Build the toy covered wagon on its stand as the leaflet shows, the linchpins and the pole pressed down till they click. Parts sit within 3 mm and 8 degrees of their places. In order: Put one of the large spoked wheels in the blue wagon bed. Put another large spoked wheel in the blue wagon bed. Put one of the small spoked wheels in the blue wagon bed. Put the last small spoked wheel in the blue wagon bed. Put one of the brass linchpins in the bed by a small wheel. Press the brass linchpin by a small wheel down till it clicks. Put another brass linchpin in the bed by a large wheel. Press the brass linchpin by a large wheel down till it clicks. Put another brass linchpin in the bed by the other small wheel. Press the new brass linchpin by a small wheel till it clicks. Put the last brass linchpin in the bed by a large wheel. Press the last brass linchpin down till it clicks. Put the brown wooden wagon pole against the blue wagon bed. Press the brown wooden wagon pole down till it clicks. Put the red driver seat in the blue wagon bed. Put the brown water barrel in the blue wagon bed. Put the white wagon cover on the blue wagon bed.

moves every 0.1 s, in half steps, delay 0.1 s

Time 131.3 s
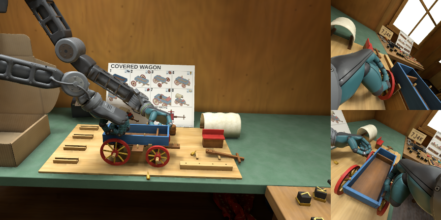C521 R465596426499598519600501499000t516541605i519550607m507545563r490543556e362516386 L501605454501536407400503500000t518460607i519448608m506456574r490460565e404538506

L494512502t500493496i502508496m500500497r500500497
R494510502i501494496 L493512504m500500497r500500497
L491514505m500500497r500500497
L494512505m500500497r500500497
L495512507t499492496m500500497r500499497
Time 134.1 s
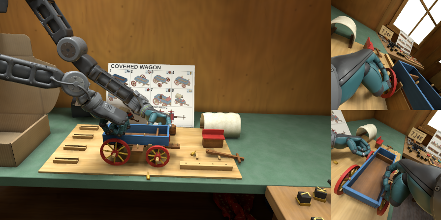C521 R465596426499598520600502498000t516541605i523549607m507545563r490543556e362516386 L500607454501536407400504500000t519460606i520450607m506455563r490457556e405538506

L492488512
L493468519503500500500i501506496
L493458525508502501500t499496497i500501498m500500502r500501502
L493460525518502500500t499505499i499492500m500501506r500501505
L487476525527502500500t499510500i497486500m500501510r500504508e457514557
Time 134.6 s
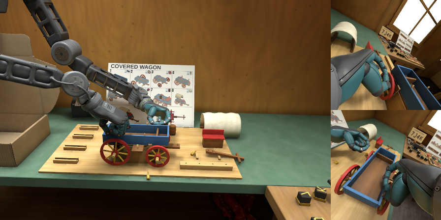C521 R465596426499598520600502498000t516542605i523549607m507545563r490543556e362516386 L499600458500543410400503502000t518460605i520448607m506455565r490458558e395543512

L480494520534502499500t500511502i498487501m500501508r500502507e468506560
L482504519536504498500t500508502r500501506e477502552
L480506517537504500500t500503500m500500502
L482508519538504498500m500500502
L482508519538504498500e492494536
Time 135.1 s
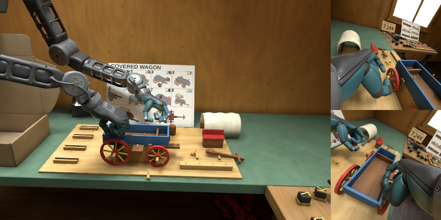C521 R465596426499598520600502498000t516542605i523549607m507545563r490543556e362516386 L495601463498569428400503505010t517471606i518435608m506456574r490460566e388544525

L482510516538504498500e491496524
L482510519538504498500
L482510519538504498500
L482512519540502497500
L483510517540502497500
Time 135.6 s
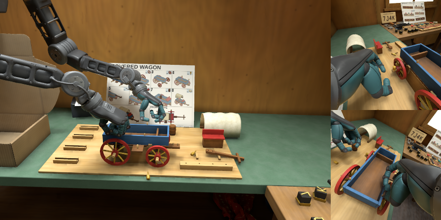C521 R465596426499598520600502498000t516542605i523549607m507545563r490543556e362516386 L491604468498590456400502509010t517471606i518435608m506456574r490460566e385544527

L482510516540504497500
L482510519540504497500
L480512517540504497500
L480512517539504495500
L482512516539504495500
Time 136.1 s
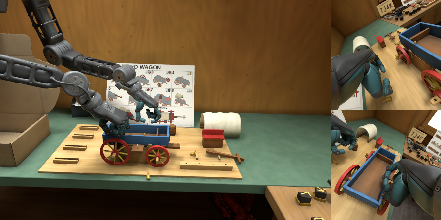C521 R465596426499598520600502498000t516542605i523549607m507545563r490543556e362516386 L486607473501599489401502514010t517471606i518435608m506456574r490460566e381545524

L480514517539502495500
L482514516539502495500
L479514516539504495500
L479514516539504495500
L480520517537504497500e508498501
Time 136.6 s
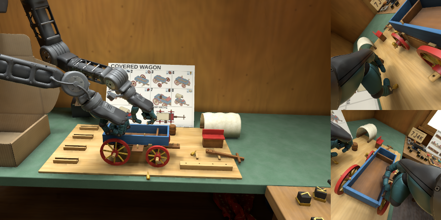C521 R465596426499598520600502498000t516542605i523549607m507545563r490543556e362516386 L482610479505597523401501517010t517471606i518435608m506456574r490460566e379546521

L482526513534502497500e518496508
L489532512524502497500e517496504
L491536505513502499500
L495526504
hold
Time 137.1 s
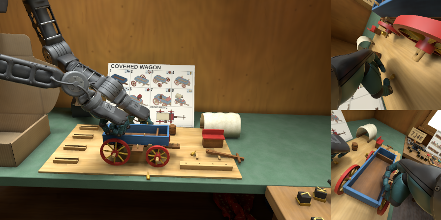C521 R464596426499598520600502498000t516542605i523549607m507545563r490543556e362516386 L480617481507591540402500519010t517471606i518435608m506456574r490460566e382546520

L498502504500500500500
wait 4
L497502503
hold
hold
hold
L498514501
L500524500
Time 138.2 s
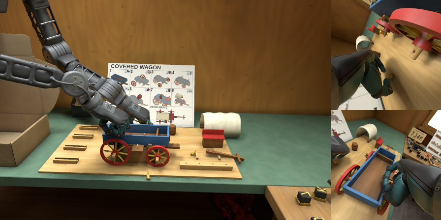C521 R464596426499598520600502498000t516542605i523549607m507545563r490543556e362516386 L480618482507591540402500519010t517471606i518435608m506456574r490460566e382546520

L500528500
L498522501502502499500
L498512501
L498504501500500500500
hold
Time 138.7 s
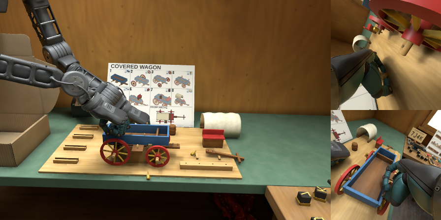C521 R464596426499598520600502498000t516542605i523549607m507545563r490543556e362516386 L480623481508591541402500519010t517471606i518436607m506456574r490460566e383546519

Lt500495500i500504500
hold
Li500505500
Li500505500
Lt500499500
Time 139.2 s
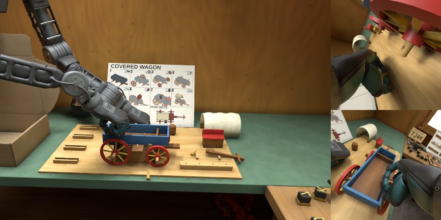C521 R465596426499598520600502498000t516542605i523549607m507545563r490543556e362516386 L480623481508591541402500519003t517466606i518440607m506456574r490460566e383546518

Lt500499500i500504500
Lt500501500i500500501
Lt500499499i500502499m500500499r500500499
Lt501496498i501504498m500500497r500500497
Lt501494497i501506497
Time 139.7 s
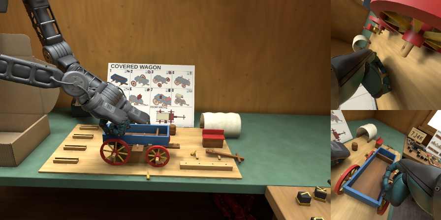C521 R464596426499598520600502498000t516542605i523549607m507545563r490543556e362516386 L480623481508591541402500519002t517466606i518442607m506456573r490460565e383546518

Lm500500497r500500497
Lt500494498i501506498m500500497r500500497
Lt500495498m500500497
Lt500494498m500500497r500500497
Li501506497m500500497r500499497
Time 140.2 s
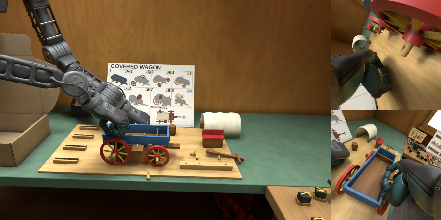C521 R465596426499598520600502498000t516542605i523549607m507545563r490543556e362516386 L480622481508591541402500519001t518465606i519443607m506456569r490460561e383546519

L497500503t501493497i501507497m500500497
L497484503497500500500m500500497r500499497
L501466504493498501500t500495497i501506497m500500497
L508464506484496503500t500497498i501504498r500499498
L515474505474494507500t500498499i501503499m500499499r500499500
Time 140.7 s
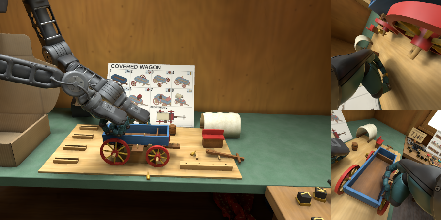C521 R464596426499598520600502498000t516542605i523549607m507545563r490543556e362516386 L480617481507593535402500518001t517465606i518443608m506456564r490458557e382546521

L517486507467492508500m500499501
L518488505463490506500r500500502
L517492507463490506500i500503498
L518492505463490506500
L518492505461492507500
